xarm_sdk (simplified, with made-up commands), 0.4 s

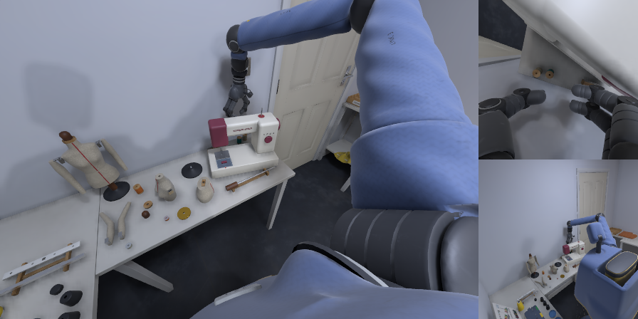R 857 -411 981, 5 3 -100, -32 95 1, 40, tips 0 -32 159, 15 31 160, -15 30 161. Base. Camera 130 -45 1430, 63 -33 -70, -46 -89 0
arm.set_servo_cartesian([857.2, -411.4, 981.5, 179.3, 3.3, -161.6])
arm.set_gripper_position(222)
arm.move_thumb(0.0, -31.7, 158.8)
arm.move_index(15.2, 30.6, 159.9)
arm.move_middle(-15.2, 30.4, 160.5)
base.move(0.0, 0.0, 0.0)

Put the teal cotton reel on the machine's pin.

arm.set_servo_cartesian([882.2, -425.9, 888.5, 181.2, 4.5, -166.8])
arm.move_thumb(0.0, -31.6, 158.8)
arm.move_index(15.2, 30.0, 160.1)
arm.move_middle(-15.2, 30.5, 160.4)
base.move(0.1, 0.0, 0.0)
